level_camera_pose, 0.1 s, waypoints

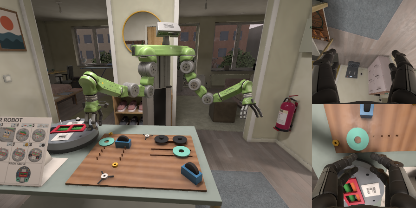R -346 377 772, -1 100 -1, -8 -1 -100, 30, tips 19 -23 147, 18 23 147, -18 22 146, -18 -23 147. L 732 472 1090, 9 90 -43, 98 0 20, 126, tips 18 74 147, 18 -74 147, -18 -74 147, -18 74 147. Base. Camera 506, 0 31 95, 100 1 0
R413594443499600499492499400030t500500500i500500500m500500500r500500500 L683618523509590457598500520126t500500500i500500500m500500500r500500500 B500500500

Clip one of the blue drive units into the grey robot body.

R426594440499600499496499400030t500499500 L683618523508590457598500520126
